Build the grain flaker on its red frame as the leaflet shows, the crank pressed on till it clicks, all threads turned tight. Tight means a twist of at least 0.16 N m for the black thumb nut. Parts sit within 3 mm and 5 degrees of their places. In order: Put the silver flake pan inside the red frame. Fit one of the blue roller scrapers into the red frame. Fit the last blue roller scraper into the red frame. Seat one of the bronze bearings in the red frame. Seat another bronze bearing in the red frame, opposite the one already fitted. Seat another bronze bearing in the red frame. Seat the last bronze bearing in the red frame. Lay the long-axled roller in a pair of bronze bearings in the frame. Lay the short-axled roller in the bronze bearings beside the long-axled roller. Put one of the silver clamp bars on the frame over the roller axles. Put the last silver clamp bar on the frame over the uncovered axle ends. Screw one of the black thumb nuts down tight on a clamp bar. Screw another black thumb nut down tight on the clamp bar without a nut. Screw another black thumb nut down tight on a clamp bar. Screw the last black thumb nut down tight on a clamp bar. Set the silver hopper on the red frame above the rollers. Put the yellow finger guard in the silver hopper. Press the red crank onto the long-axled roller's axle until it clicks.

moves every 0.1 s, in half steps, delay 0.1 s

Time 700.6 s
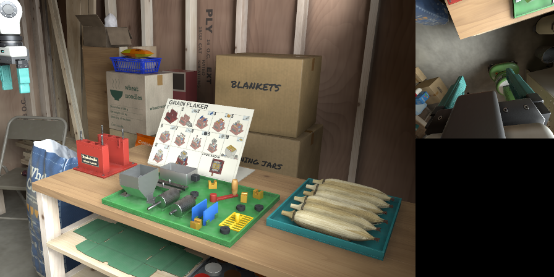C516 R353547532500600500580500440094e289521493

hold
B502500500
B505498501
B510496502
B516495503
B521494505
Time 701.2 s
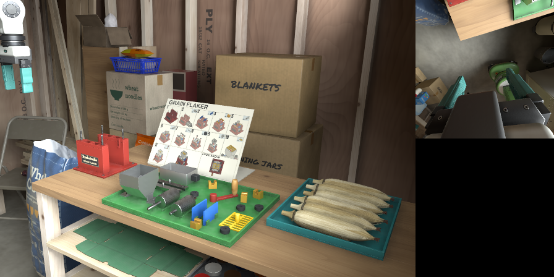C516 R355547534500600500580500441094e291521494

B526492506
B530491506
R502500501 B533490507
B536489507
B539488508
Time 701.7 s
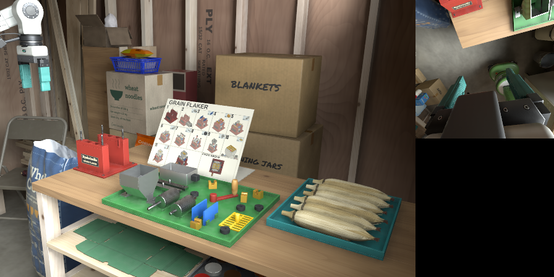C516 R364547545500600500582500443094e300521503

B541487508
B541487508
B540488508
B539488508
B538489508
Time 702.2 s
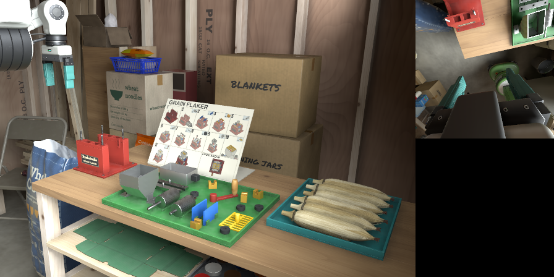C516 R377547561500600500584500445094e314521516

B536489507
B532490507
B528491506
B524493505
B519494504
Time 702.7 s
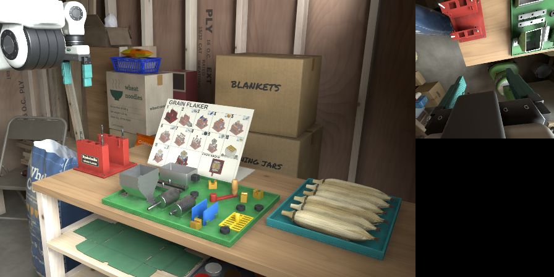C516 R387547573500600500585500447094e326521528

B514495503
B509497502
hold
hold
R502500499500498500460
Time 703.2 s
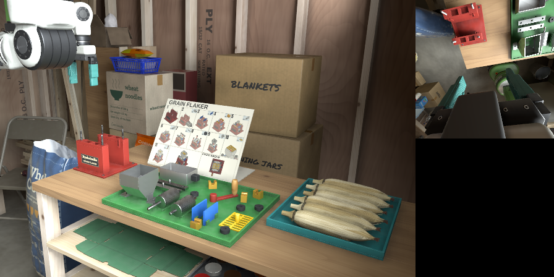C516 R390547577500600500585500448094e330521532

R521508500502492501460e501488504
R542516498504482501460e510484515
R568526495504470501500e531504536
R588536496506460502460
R602542494506456502462e558518558
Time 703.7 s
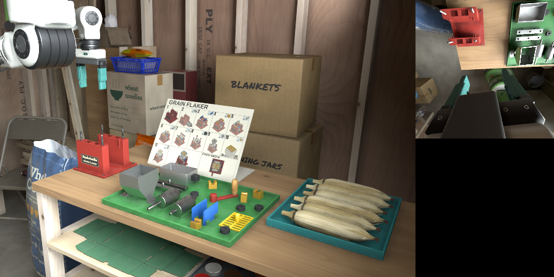C516 R401551577499600502593502463072e333520536

R604540493508454500500e561504557
R604542493508454500500e567500557
R604542495508454500500e577498558
R606542495508452500500e587500559
R604542493508452500500e592496556
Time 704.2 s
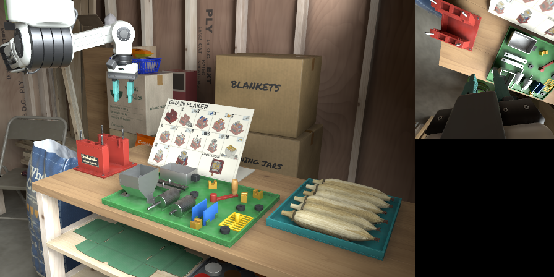C516 R428562575495600508600505503038e350522551

R604540493508452500500e598498551
R604540495508454502500e603492547
R604542495508454502500e605488541
R604544493508454500500e611476534
R602546492508454500500e609492525
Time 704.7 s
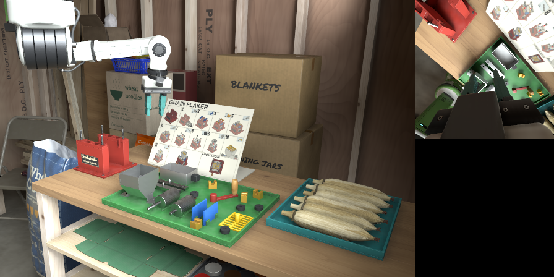C516 R455574574489599511589505545038e376520564

R598550493508454500500e610514515
R593560494506458500500e605536505
R590566493506460500500e599540497
R579576494506464500500e588546490
R568586495506470500500e582550484
